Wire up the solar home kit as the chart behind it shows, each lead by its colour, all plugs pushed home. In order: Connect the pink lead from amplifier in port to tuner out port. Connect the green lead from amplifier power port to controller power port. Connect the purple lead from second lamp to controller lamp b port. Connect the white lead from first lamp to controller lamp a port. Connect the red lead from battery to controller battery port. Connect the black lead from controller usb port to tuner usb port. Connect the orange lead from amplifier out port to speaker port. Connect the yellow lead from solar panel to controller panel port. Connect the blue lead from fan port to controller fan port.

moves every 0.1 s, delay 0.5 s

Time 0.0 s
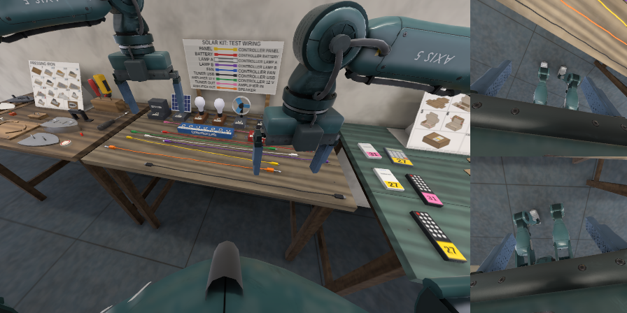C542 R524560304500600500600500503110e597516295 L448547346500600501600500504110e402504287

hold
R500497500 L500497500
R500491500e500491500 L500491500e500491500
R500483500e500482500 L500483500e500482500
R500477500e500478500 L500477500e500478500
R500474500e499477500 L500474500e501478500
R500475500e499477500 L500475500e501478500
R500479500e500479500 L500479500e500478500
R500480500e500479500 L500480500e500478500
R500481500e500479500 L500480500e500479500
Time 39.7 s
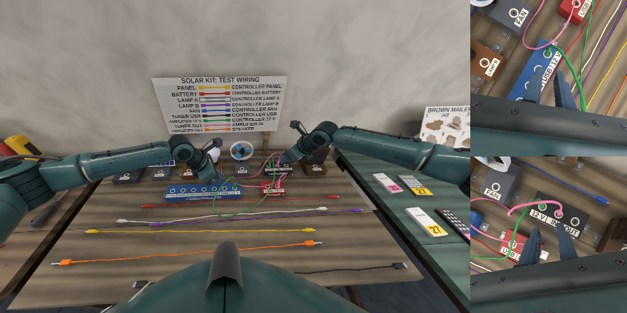C542 R551611368476587543576489564025e610550288 L485613343544588520536503407019e397557293

R525506481492491485500 L478507486496503517500
R524506482492491484500 L478506486496503517500
R524506481492492484500 L478506486496503517500
R524506481492492484500 L479507486496503516500
R524506481493492484500 L479506486496502516500
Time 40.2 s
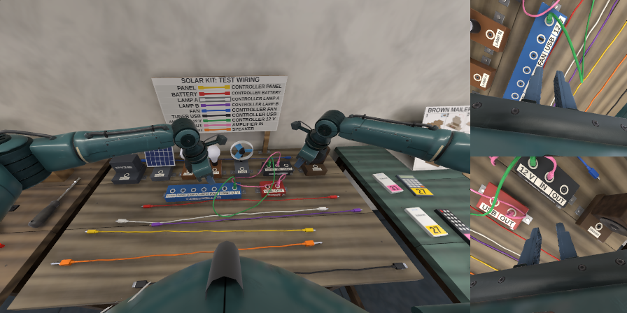C542 R563609358497596527560480577025e611544287 L476608337516598511529506405019e400547296

R524506481493491485500 L479506487496502517500e509494505
R524506481492491485500 L479506487495503517500e509494505
R523506482492492485500e500496501 L479507486495503516500
R522507482493492484500 L479508486496503516500
R522508483493492484500 L480510488496503516500
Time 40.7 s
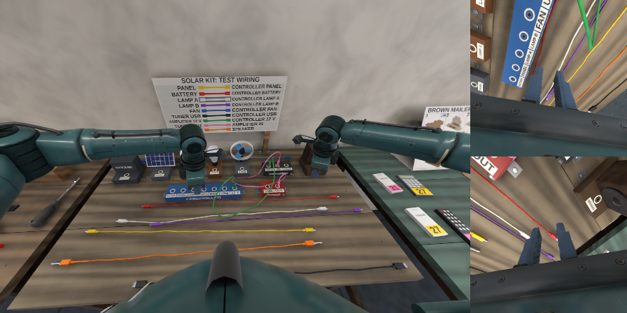C542 R576612348522597514540478589025e612542286 L464612329486599504522507403019e403544298

R521513482492491484500 L482513488496503517500
R520516484492491485500 L484515489496502517500
R519517485493492485500 L485517490496503517500e521509507
R517518486493492485500 L486519491496503515500e523506507
R516519487493492486500 L487519492497502514500e522506506
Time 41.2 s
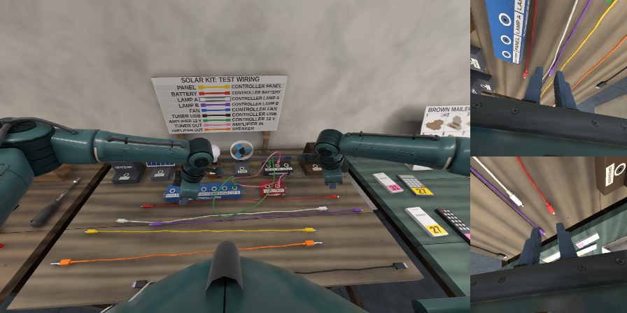C542 R589615338547588507519482597025e613541285 L452615322457590498515505401019e408542301

R512518490495494490500 L490517493498502511500
R507515494497497494500 L494514496498501506500
R503510497499499497500 L498509498499500502500
hold
L500501500
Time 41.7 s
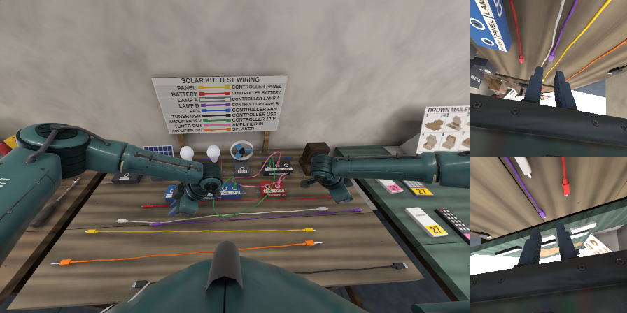C542 R599624329569572505500494600025e611545287 L443624316431572495508502400019e418547304

hold
hold
R508503500 L490504499500499500503
R516507501 L479508498500498500500
R523510501 L471512497500497500500
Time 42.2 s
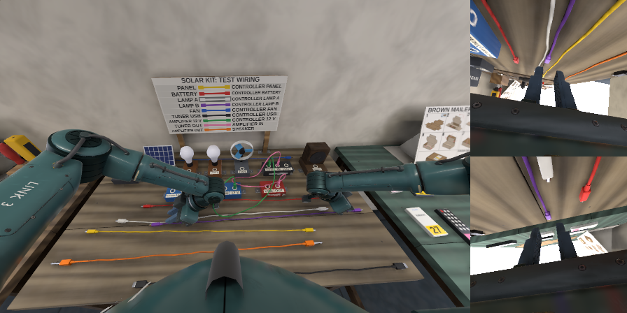C542 R603630326577564505493500600025e609549289 L440630314424564494507500400019e423551305

R526512502500501500500 L469514497500497500500
R524513501e509509488 L476514498500497500500
R519512501 L486512499
R512512500 L493511499
R505512500 L496510500
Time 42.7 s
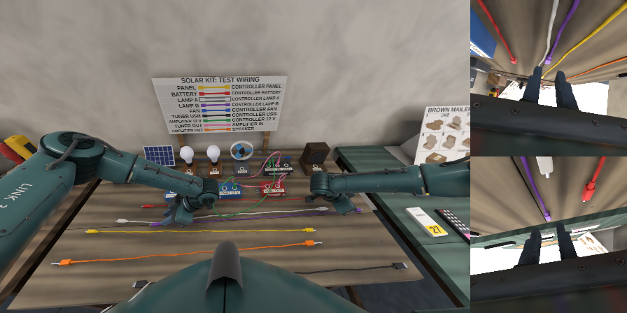C542 R608632326577564505493500600025e610549288 L435632314424564493509500400022e419551304

R502510500 L498508500
R501508501 L499506500
L500504499
R500503500500500501500
hold
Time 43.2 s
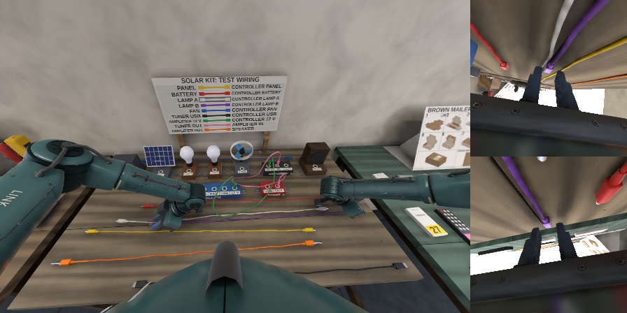C542 R618639326577564504494500600025e613553284 L425639313424564490512500401022e413554301

hold
L500503500
R500502500500500501475 L500502500500500499478
hold
hold
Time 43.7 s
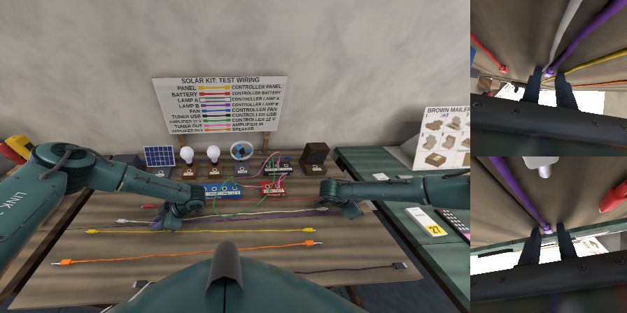C542 R618641327577564504494500600025e612554285 L425641314424564491512500401022e413556302

hold
R501502501500500500500
hold
L499502500
hold
hold
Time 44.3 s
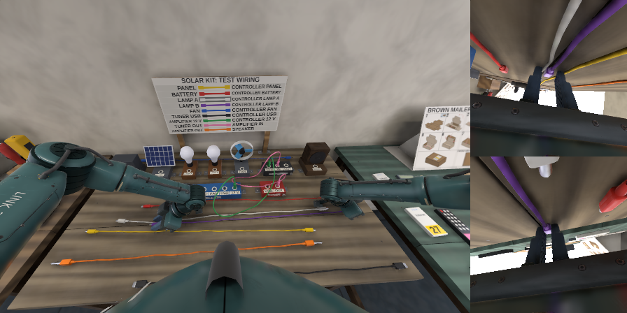C542 R618640327576564504495500600010e612554284 L425641314424564491512500401022e413555302

hold
hold
hold
hold
R501501500 L499501500
R501496498 L499496498e500495501
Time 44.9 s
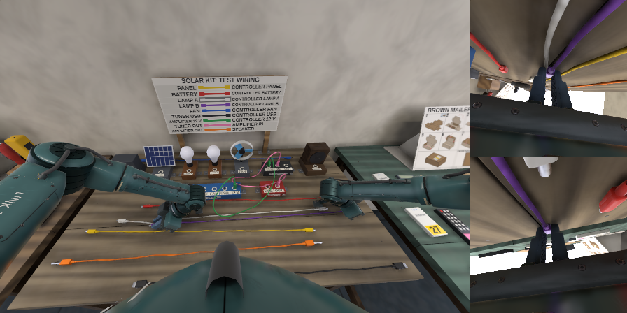C542 R618640327577564504495500600010e612554285 L425641313424564491512500401010e413555302

R501490495 L499490494
R502482487 L500483486
R503479477 L500479477
R505482464 L501482464
R505486455 L502486455
R504484457 L502484456e492496497
R501478465 L503479464e496492499
R494472482501501501500 L503473481500499499500
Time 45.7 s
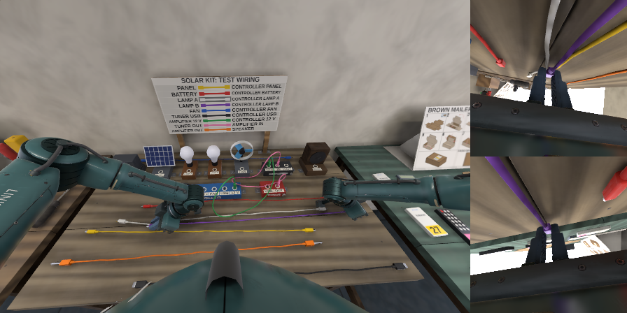C542 R618637324576565504494500600010e615552281 L425637310424565491512500401010e411552301

R484469500502503504500 L504470498500498496500
R470473513504505508500 L506475509501498492500
R460481520505506511500e491492522 L507483514503498490500
R454486522506507512500e487492529 L507488516504499488500
R452487523506508513500 L507490516503499487500
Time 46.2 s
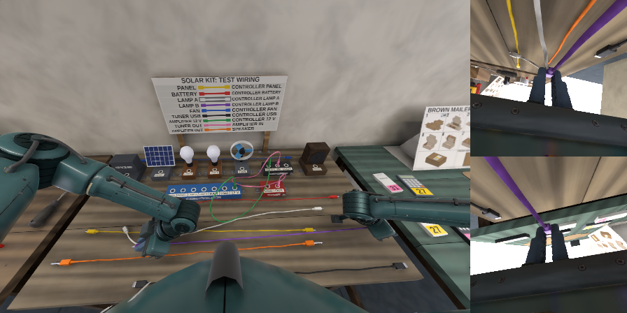C542 R619626303576565505494500600010e625547265 L426627290424565492512501401010e406548299

R452488523506508513500 L507491516503498487500
R453488523506507514500 L507491516504498487500
R452488523507507514500 L508491516504498487500
R453488523507507513500 L508490515504498487500
R452491523507507513500e481496524 L507490516504498487500
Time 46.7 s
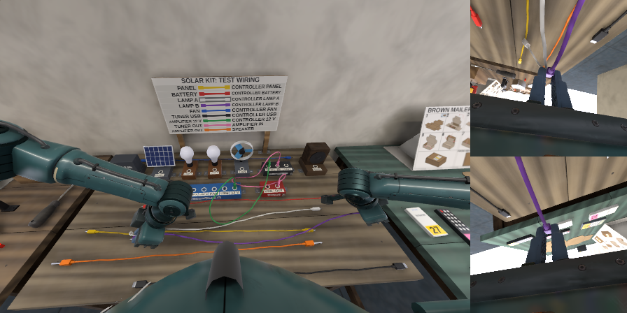C542 R602614310566575504504491600010e623543270 L429615294435576492515502401010e398539295

R452494523506507514500e481497522 L507491516503498487500
R451497524506507514500e478500522 L507492516503498487500
R451500524507507514500 L507493516504498488500
R450501524507507514500 L508496517504498488500
R450501524507508514500 L509499518504499487500
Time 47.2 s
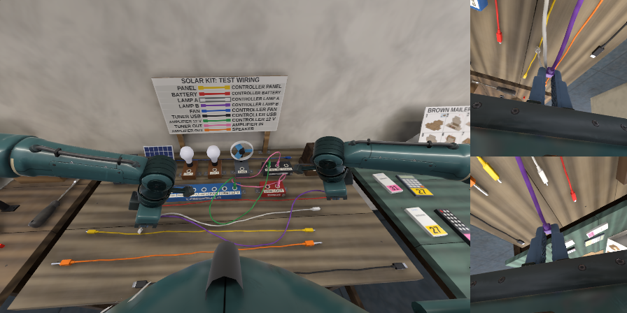C542 R576607323546589506521482596010e614541284 L433610302456590495519504402010e389534288

R451501524507507513500 L509501518504499487500
R450501524507507513500 L508501519504498487500
R451501524507507514500e474506515 L508500519504498487500
R450501524507507514500e475506513 L508501518503498487500
R451500524507507514500e474508512 L509501518503498487500
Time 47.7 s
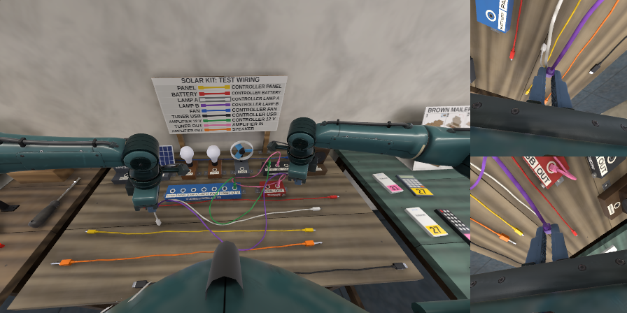C542 R550606336524596513539478589010e603542295 L437606311478598500524506403010e382533282

R451500524507508514500e473509511 L509501518504498487500
R451501524507507513500 L509500518504498487500
R450501525507507513500 L509500519504498487500
R450501525507508514500 L508501519504498487500
R451501524507508514500 L508501518504498487500
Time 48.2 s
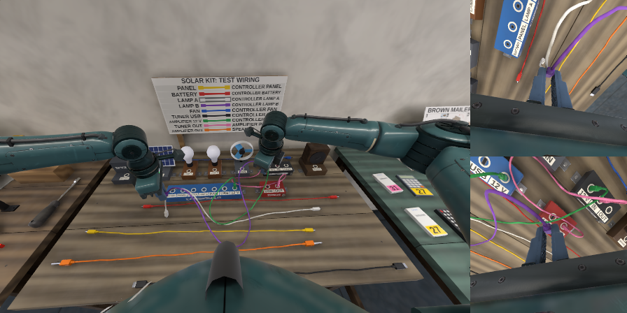C542 R523606349502597523556480580010e589546304 L442606321502600506528505404010e378537277

R453502523508507513500 L509500518504498487500
R456506522508507513500e471511502 L509500519504498487500
R468516517507507513500 L509500519504498487500e500505500
R480526511507507512500 L509500518503498487500e502506502
R491534505506505510500 L509500518503498488500
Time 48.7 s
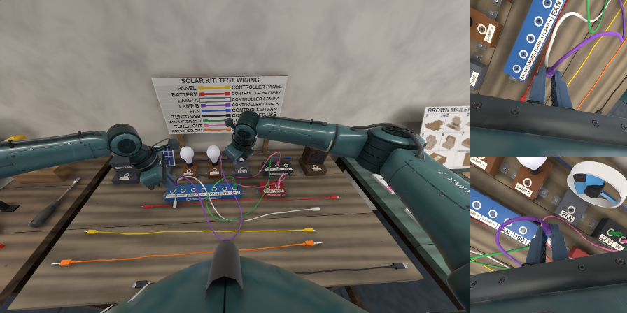C542 R496607362483592536571487569010e572552309 L447607331526596513533504406010e377540275

R498536502504504507500 L508501517504498488500
R501529500 L506500513503499490500
R501519500 L504500509502499493500
R501508500 L503499505
hold
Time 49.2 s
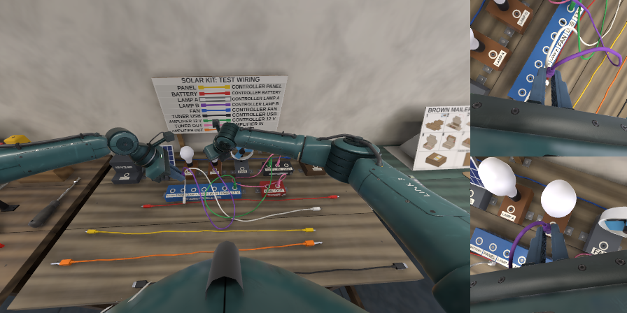C542 R476613372468581550582497557010e559560310 L452607341547586520537502407010e376544275

hold
hold
hold
hold
R500504505
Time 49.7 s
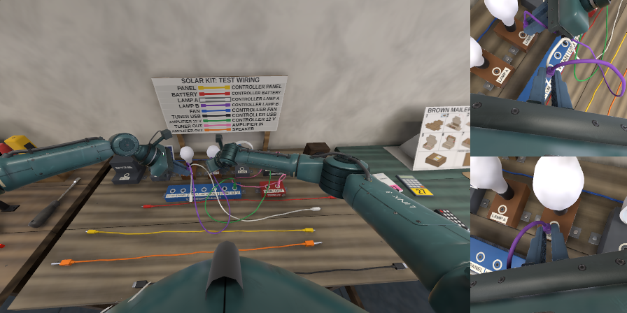C542 R476625373465577554584500554010e558568307 L455607347559577525539500408010e377549275

R500507509
R499508509
R499507507
R499506504
R500505501
R500506500
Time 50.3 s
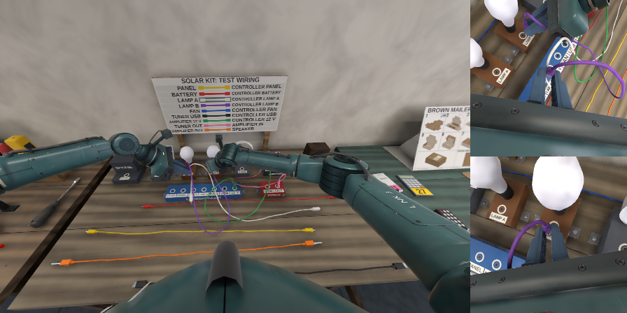C542 R476626374465577554584500554010e558569307 L455607347559577525539500408010e377549275

R500507500
R500508500
R500509500
hold
L499501501
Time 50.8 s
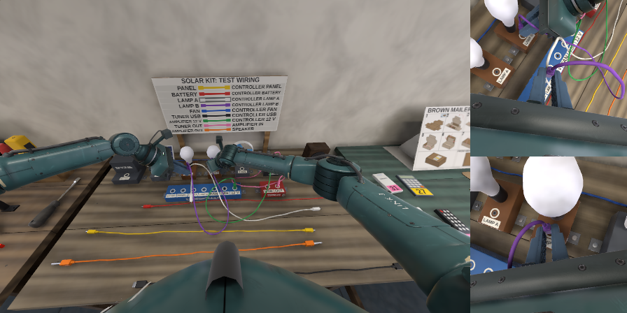C542 R476630377465577554584500555010e555570307 L455607347559577525539500408010e377549275

R500507500499500500500
hold
hold
R500508500
R500511500
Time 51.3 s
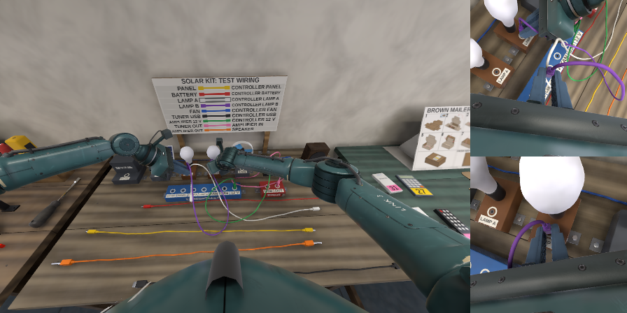C542 R475631377465576554584500555010e554571306 L455607347559577525539500408010e377549276

R500513500
R500515500
R500512500
hold
R500509500
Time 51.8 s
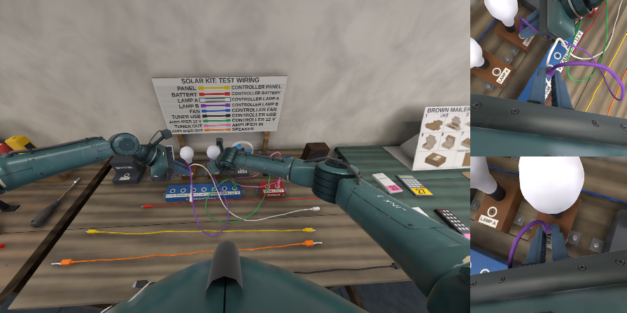C542 R475632377465576554584500555010e554571306 L455607347559577525539500408010e377549275

R500505500
R500503500
R500501500
hold
L500500500
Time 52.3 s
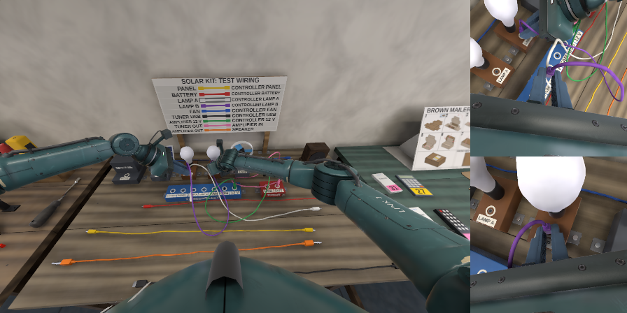C542 R475633377464575555584500555010e554572306 L455607347559577525539500408010e377549276

hold
hold
hold
hold
R500501500500500500510
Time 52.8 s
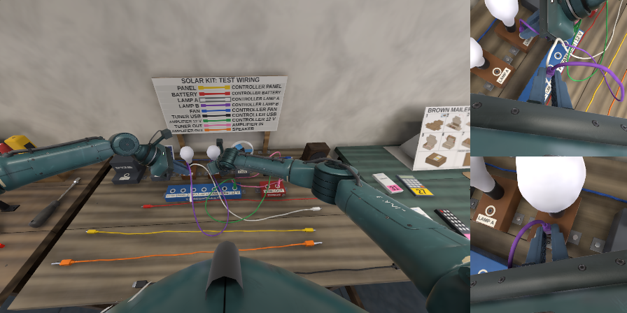C542 R476633377465576554584500555010e554572306 L455607347559577525539500408010e377549275

R500501500500500500509
R500500500
hold
R500498500
R501495499
R503490496e508493503
R505483493e514490504
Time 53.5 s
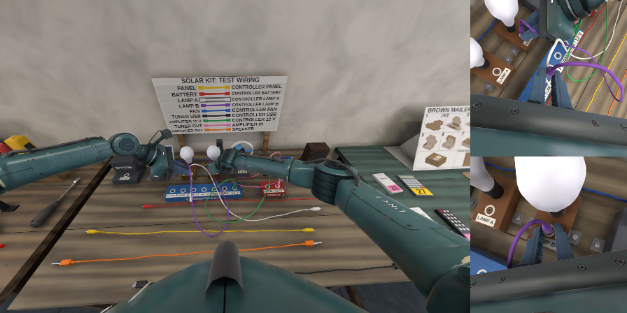C542 R476633377465576554584500555019e554572306 L455607347559577525539500408010e377549275

R507478490e517489504 L501500500
R509474491 L508500500
R510471493 L516501501
R511469496 L521506501
R512468498 L522512501
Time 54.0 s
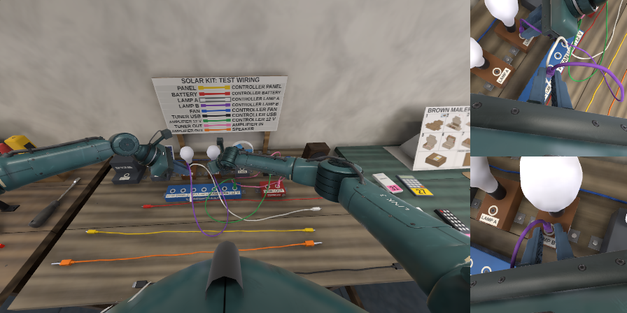C542 R476630375465576554584500554019e556571306 L455607347559577525539500408010e377549275

R510473500 L516522501
R507481501 L507529500e508511507
R503491501 L501531500e505511503
L500529500e505512502
L500522499
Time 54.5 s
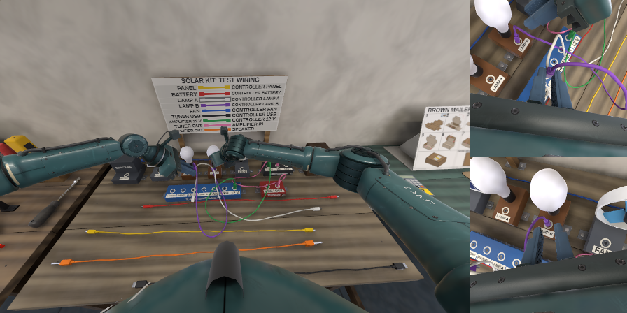C542 R482614371465576554584500554019e566564308 L462609347559577525539500408010e379549278

L500514499
L499507500
hold
hold
hold
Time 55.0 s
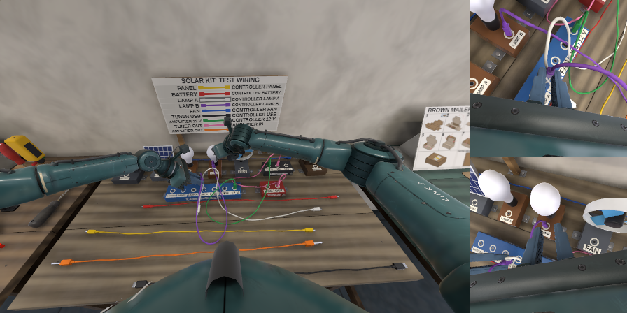C542 R484607372465576554584500554019e570560308 L465623348559577525539500408010e384555282

L501504500
L501508500
L501509500
L500508500
L500508500
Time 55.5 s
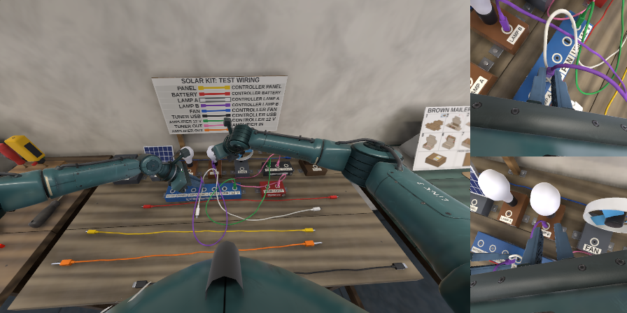C542 R484608372465576554584500554019e570560308 L465626348559577525539500408010e384557282

L500507500
L500507500
R500500500 L500508500
hold
hold
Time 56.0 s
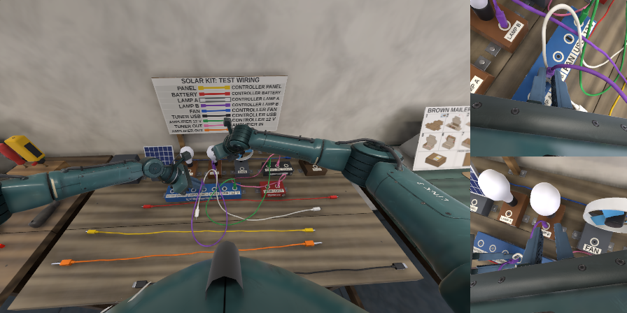C542 R484608372465576554584500554019e570560308 L465630348559577525539500408010e385559282

hold
L500508500
L500511500
L500513500
L500514500
